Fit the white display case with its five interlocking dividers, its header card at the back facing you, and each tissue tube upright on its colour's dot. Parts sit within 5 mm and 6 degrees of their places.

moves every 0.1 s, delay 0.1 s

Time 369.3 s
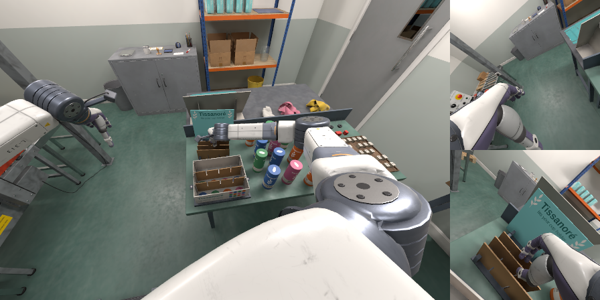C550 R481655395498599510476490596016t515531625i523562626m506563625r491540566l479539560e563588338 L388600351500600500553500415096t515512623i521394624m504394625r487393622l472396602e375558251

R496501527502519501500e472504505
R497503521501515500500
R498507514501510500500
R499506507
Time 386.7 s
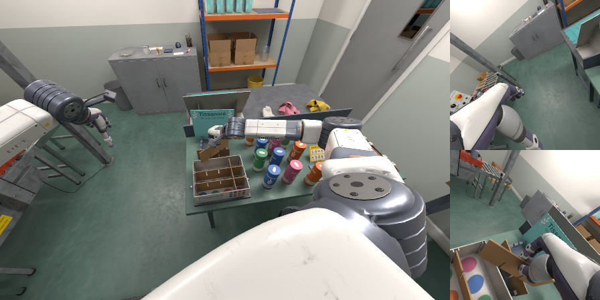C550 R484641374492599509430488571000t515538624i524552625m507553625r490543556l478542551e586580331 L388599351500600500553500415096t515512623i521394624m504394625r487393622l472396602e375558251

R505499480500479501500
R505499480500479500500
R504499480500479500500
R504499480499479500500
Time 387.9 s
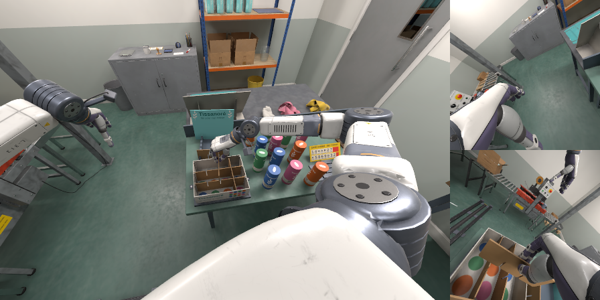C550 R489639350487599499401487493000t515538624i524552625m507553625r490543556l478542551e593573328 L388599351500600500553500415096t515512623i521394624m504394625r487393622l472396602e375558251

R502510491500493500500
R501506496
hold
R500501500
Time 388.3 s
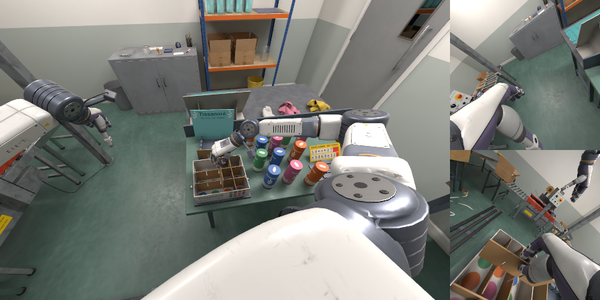C550 R490642347487599498402487484000t515538624i524552625m507553625r490543556l478542551e593574328 L388599351500600500553500415096t515512623i521394624m504394625r487393622l472396602e375558251

hold
hold
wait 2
R500504499501502499500
R500507498502504499500
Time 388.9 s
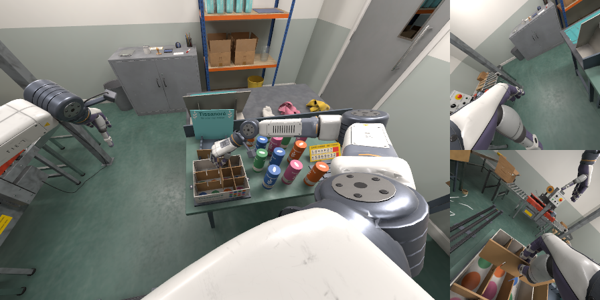C550 R490643347488599498402487485000t515538624i524552625m507553625r490543556l478542551e592574328 L388599351500600500553500415096t515512623i521394624m504394625r487393622l472396602e375558251

R499510498502504500500i499495499
R500511499502502500500
R500512499
R500511500e497501502
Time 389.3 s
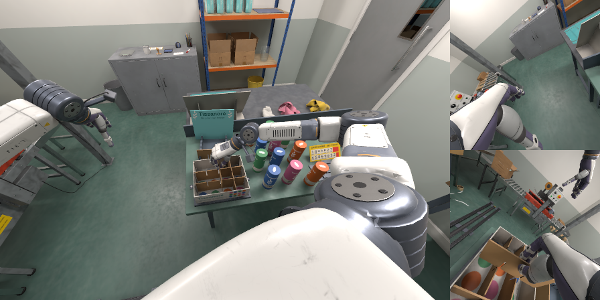C550 R490647347488599501401489488000t515538624i524552626m507553625r490543556l478542551e592575328 L388599351500600500553500415096t515512623i521394624m504394625r487393622l472396602e375558251

R500509499
hold
hold
hold
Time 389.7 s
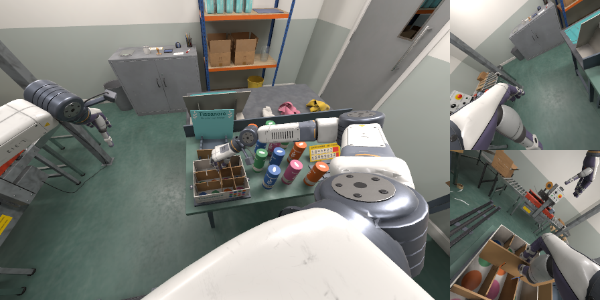C550 R490649347488599502401488488000t515538624i524552626m507553625r490543556l478542551e592575329 L388599351500600500553500415096t515512623i521394624m504394625r487393622l472396602e375558251

hold
R501511501499501500500t502515495i498493497m499494497r500500501l500500501
R501520501500502500500t502519493i497490496m499492496
R502527500500502500500
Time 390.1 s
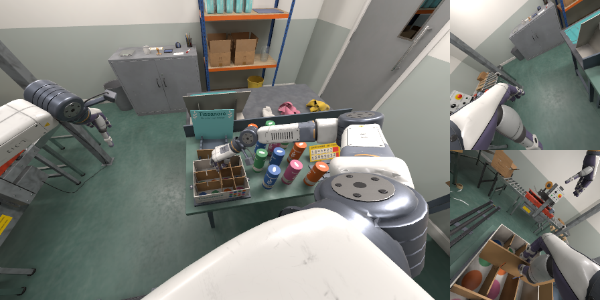C550 R490652347488599502401488490000t515539624i524551626m506553625r490543556l478542551e591576329 L388599351500600500553500415096t515512623i521394624m504394625r487393622l472396602e375558251

R501529500r500501499l501500500
R501530500
R501530500
R501530500
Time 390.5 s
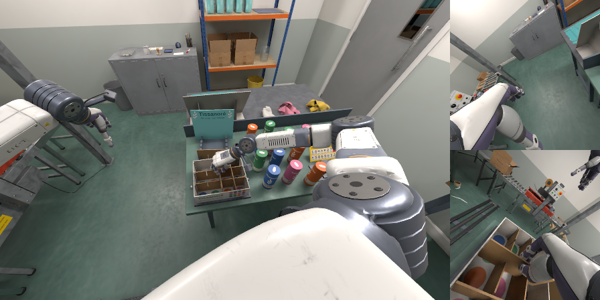C550 R490662347488599502401488491000t514540624i524551626m506553625r490543556l478542551e589581329 L388599351500600500553500415096t515512623i521394624m504394625r487393622l472396602e375558251

R502528499
R501520499
hold
hold
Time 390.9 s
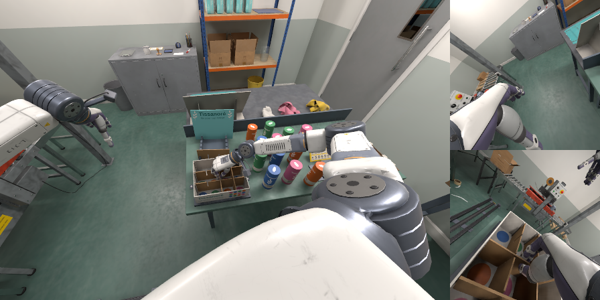C549 R490668347487599502401488490000t515540624i524551626m506553625r490543556l478542551e587584329 L388599352500600500553500415096t515512623i521394624m504394625r487393622l472396602e375558252

hold
hold
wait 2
R501505501t502509497i499495498m499496498
R501502501t501500500i500499500m500499500
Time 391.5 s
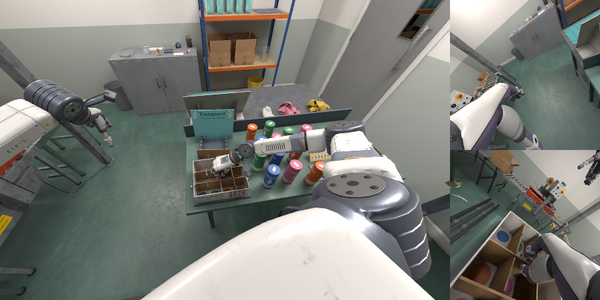C550 R490668347487599502401488490000t515540624i524551626m506553625r490543556l478542551e587584329 L388599352500600500553500415096t515512623i521394624m504394625r487393622l472396602e375558252

R501497501t500498500i500502500m500502500
R501491502500501499500t500496500i500506501m500504500
R499481507500502500500t500492500i500511500m500508500r500499502l500499501
R497473513500505500500t500492500i501514498r500500504l500498504
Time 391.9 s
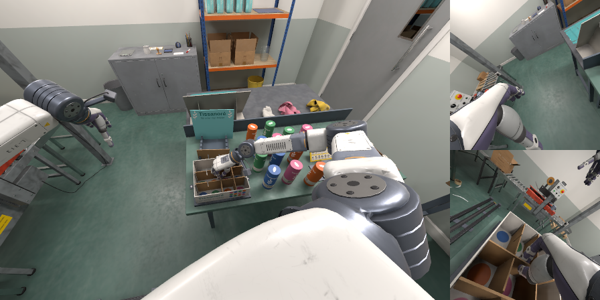C550 R490665347489599502401489491004t515536624i523553627m506556625r490543556l478542551e588582328 L388599351500600500553500415096t515512623i521394624m504394625r487393622l472396602e375558251

R496479513500511500500t500497500i500509498r500499504l500499503e502487503
R497490511500517500500i500503499r500497504l501499505
R497497510499520501500i500499500r500497504
R497498512499520501500i500498500r500499504l501499504
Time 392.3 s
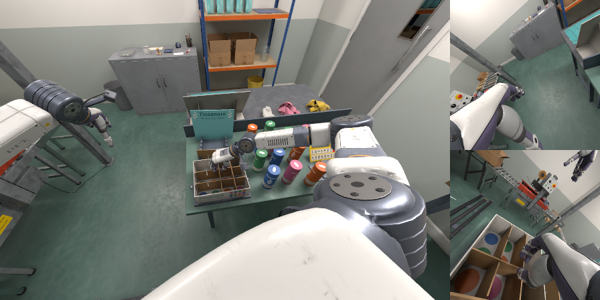C550 R489659352489599504401489508017t515531624i524564625m506562625r490541561l479540556e589579329 L388600351500600500553500415096t515512623i521394624m504394625r487393622l472396602e375559251

R496498514500520501500r500501503l500500502
R496499515500520500500r500500502l500500502
R495499516500521500500r500500502
R495499518500521500500
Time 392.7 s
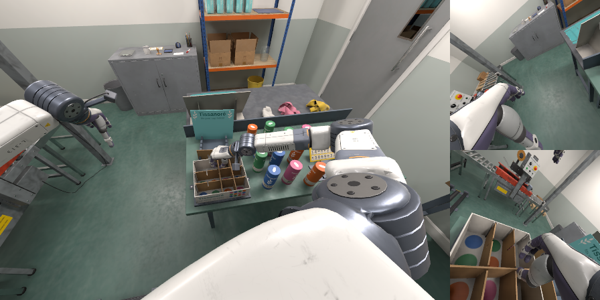C550 R487658358489599506407488535016t515531624i524563625m506562625r490540565l479539559e589584327 L388600351500600500553500415096t515512623i521394624m504394625r487393622l472396602e375559251

R495499518500521501500
R496498518500521500500
R495498517500520500500
R495498517500520500500
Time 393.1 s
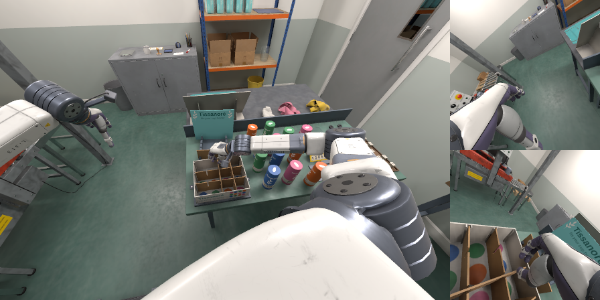C550 R486657365491599508421488560016t515531624i524563625m506562625r490540566l479539560e586590326 L388600351500600500553500415096t515512623i521394624m504394625r487393622l472396602e375559251

R495499517500520500500
R495499517500521501500
R495499517500521500500e483513503
R495499517500521500500
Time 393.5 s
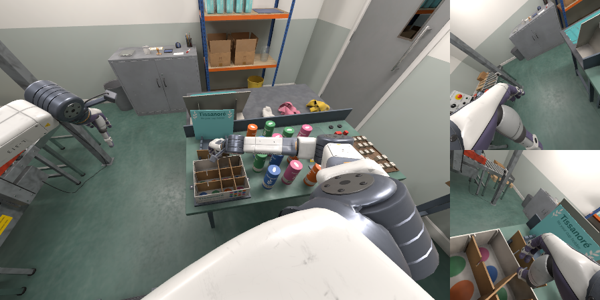C550 R484657372493599510441488580016t515531624i524563625m506562625r490540566l479539560e580597326 L388600351500600500553500415096t515512623i521394624m504394625r487393622l472396602e375559251

R494498518500520500500
R495499517500520500500
R495498517500520500500
R495498517500520500500
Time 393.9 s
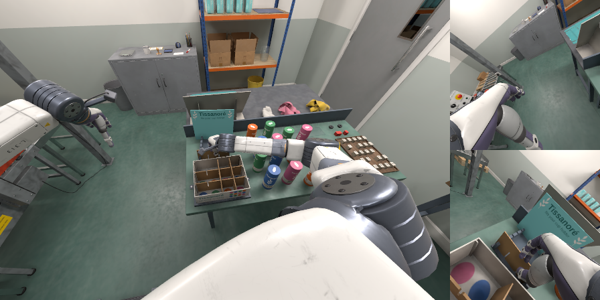C550 R482656379496599511466488593016t515531624i524563625m506562625r490540566l479539560e571602327 L388600351500600500553500415096t515512623i521394624m504394625r487393622l472396602e375558251

R495498517500520500500
R495500516500519500500
R496503513500515500500
R498506509500510500500
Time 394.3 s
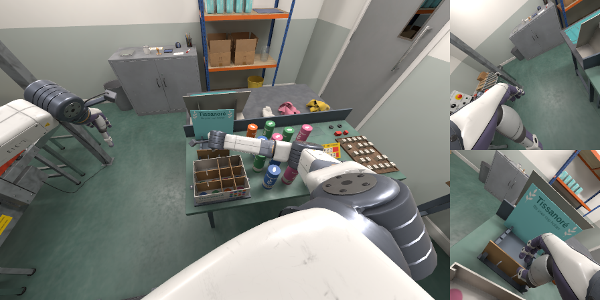C550 R480656386498599512492488599016t515531624i524563625m506562625r490540566l479539560e562606328 L388600351500600500553500415096t515512623i521394624m504394625r487393622l472396602e375558251

R499505506
hold
hold
hold
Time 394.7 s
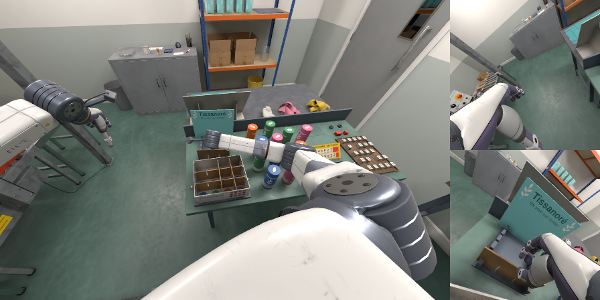C550 R480657388499599512498488599016t515531624i524563625m506562625r490540566l479539560e559607328 L388600351500600500553500415096t515512623i521394624m504394625r487393622l472396602e375558251

hold
R501509500
R501519500e498503498
R501524500500500499500
R500521500
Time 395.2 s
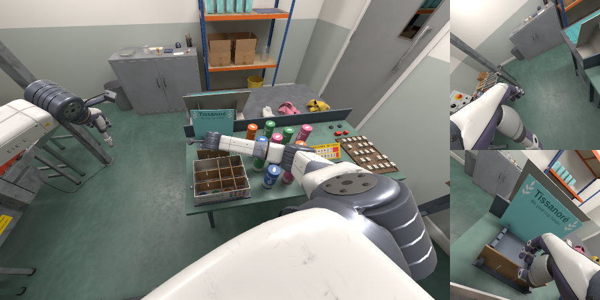C550 R480662388499599512498488599016t515531624i524563625m506562625r490540566l479539560e559608328 L388600351500600500553500415096t515512623i521394624m504394625r487393622l472396602e375558251

R500513499
hold
hold
R500500500t500503500i500496500m500495500
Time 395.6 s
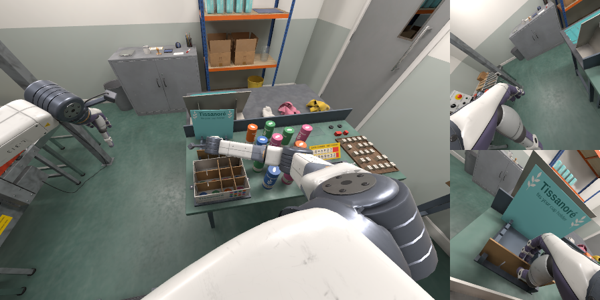C550 R480666387500599512497488599016t515531624i524563625m506562625r490540566l479539560e558609327 L388600351500600500553500415096t515512623i521394624m504394625r487393622l472396602e375558251

hold
Rt500503500i500496500m500495500
R500501500t500503500i500495500m500495500
Rt500503500m500495500
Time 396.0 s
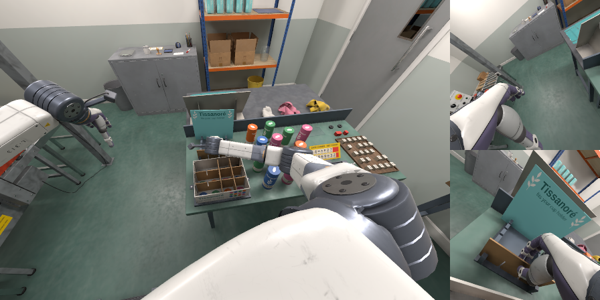C550 R480667388500599512497488599007t515535624i524557625m506556625r490540566l479539560e558609327 L388600351500600500553500415096t515512623i521394624m504394625r487393622l472396602e375558251

Rt500503500i500495500m500495500
Rt500503500i500495500m500496500
Rt501500500i500499500m500499500
Rt500504499i499499499m500498498r500500499l500500499
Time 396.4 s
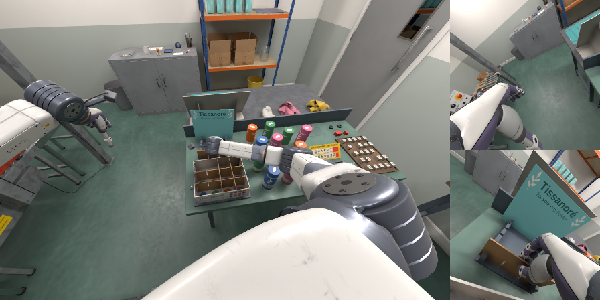C550 R480667388500599512497488599001t515536624i524553626m507552626r490540566l479539560e558609327 L388600351500600500553500415096t515512623i521394624m504394625r487393622l472396602e375558251

Rt501509497i499498498m499496497r500500497l500500497
Rl501500497
Rt501509497i499496499m499495498r500500497
Rr500500497l501501498
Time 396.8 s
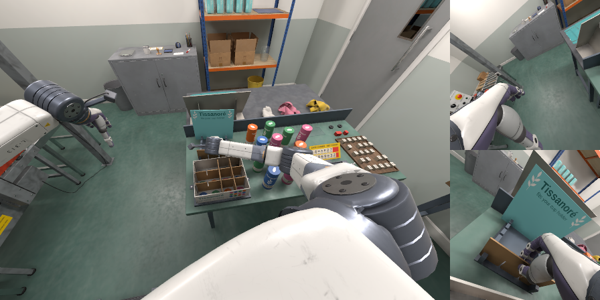C550 R480667387500599512497488599000t515538624i523553625m506552625r491540563l479539557e558609327 L388600351500600500553500415096t515512623i521394624m504394625r487393622l472396602e375558251

Rl500500498
Rr499500497l500500498
Rl500500498
Rr500501497l500501498
hold
R500492500r500501498l500501498
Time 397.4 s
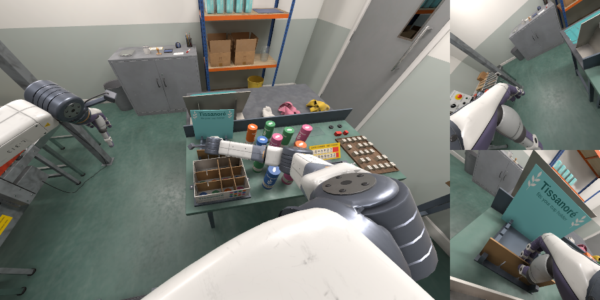C550 R480667387500599512497488599000t515538624i523552625m506552625r490541558l479540553e558609327 L388600351500600500553500415096t515512623i521394624m504394625r487393622l472396602e375558251

R500479500
R500463500
R500450498t500508498r500501499l500501499e507484511
R499450494500498500500e509483511
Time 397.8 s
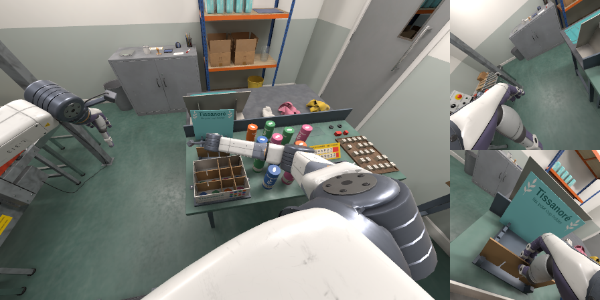C550 R480657387500599512498488599000t515538624i523552625m506552625r490541557l478541552e560605329 L388600351500600500553500415096t515512623i521394624m504394625r487393622l472396602e375559251

R498460487500494500500e512485507
R498474484500488500500
R499486486500483500500
R500494488500480500500
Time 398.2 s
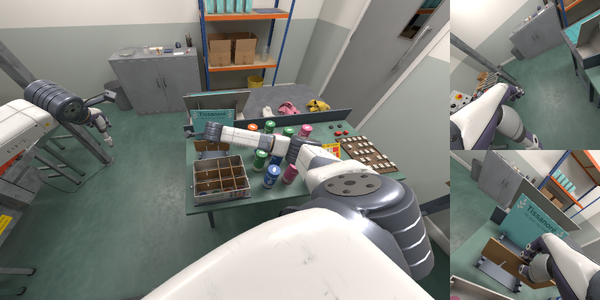C550 R479642383499599513487487598000t515538624i523552625m506552625r490542556l478542551e566600331 L388600351500600500553500415096t515512623i521394624m504394625r487393622l472396602e375558251

R499499487499479500500
R499500485499479500500
R498500483500479500500
R498499482500479501500
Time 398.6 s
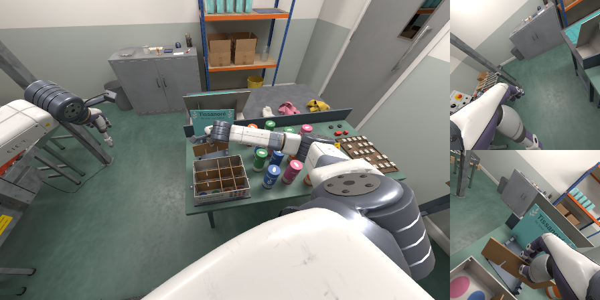C550 R479641377495599511459488590000t515538624i523552625m506552625r490542556l478542551e574597330 L388600351500600500553500415096t515512623i521394624m504394625r487393622l472396602e375559251

R498499482500480501500
R499499483500480500500
R498499483500479500500
R498499483499479500500
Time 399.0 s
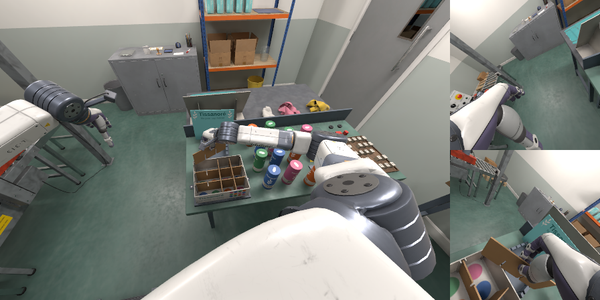C550 R478641370492599510435488575000t515538624i523552625m506552625r490542556l478542551e580592329 L388600351500600500553500415096t515512623i521394624m504394625r487393622l472396602e375558251

R498499483499479500500
R498499483500479500500
R498499483500479501500
R499500483500479500500
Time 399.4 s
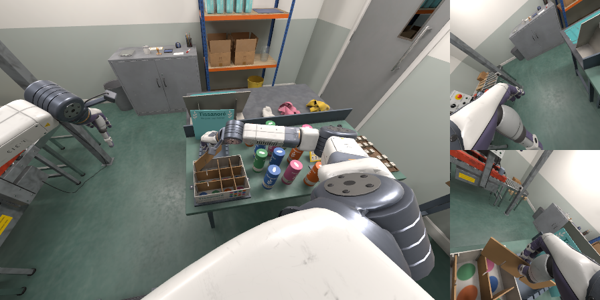C550 R477641363490599507416488553000t515538624i523552625m506552625r490542556l478542551e584588329 L388600351500600500553500415096t515512623i521394624m504394625r487393622l472396602e375558251

R498499483499480500500
R498499483499479500500
R498499483500479500500
R498499483500479500500
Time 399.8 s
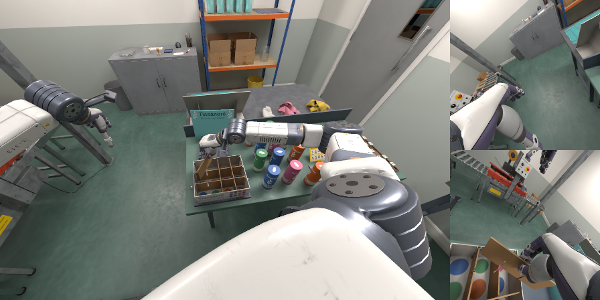C550 R476640356488599503405488527000t515538624i523552625m506552625r490542556l478542551e585584330 L388600351500600500553500415096t515512623i521394624m504394625r487393622l472396602e375558251

R498499483500479500500e497493505
R498499484500479500500
R498500486500479500500
R498503487499482500500
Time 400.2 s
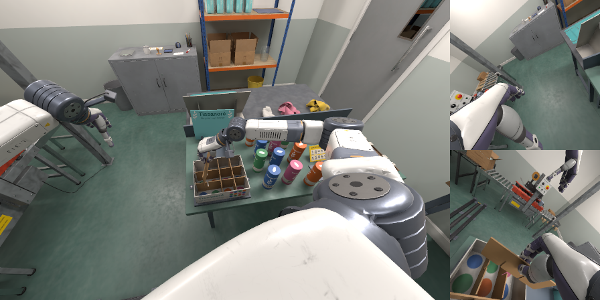C550 R475640349488599501401488499000t515538624i523552625m506552625r490542556l478542551e583583332 L388600351500600500553500415096t515512623i521394624m504394625r487393622l472396602e375558251

R498508489499488500500
R499509492500493500500
R500507496
hold
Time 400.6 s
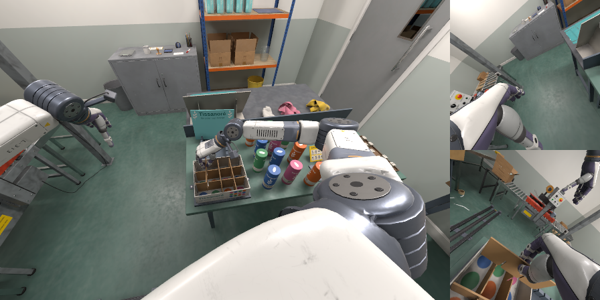C550 R475642345488599498402488484000t515538624i523552625m506552625r490542556l478542551e582584332 L388600351500600500553500415096t515512623i521394624m504394625r487393622l472396602e375558251

hold
Rm500496498r499501499
Rt500509497
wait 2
R499503499500499499500
R497507498499497498500
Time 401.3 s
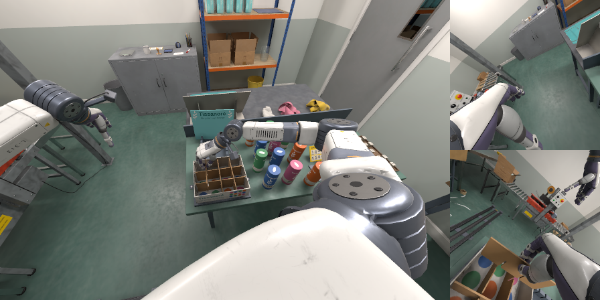C550 R475643345488599498402488484000t515538624i523552625m506552625r490543556l478542551e581585332 L388600351500600500553500415096t515512623i521394624m504394625r487393622l472396602e375558251

R497511498499497498500
R499512500
R500513500
R500511500
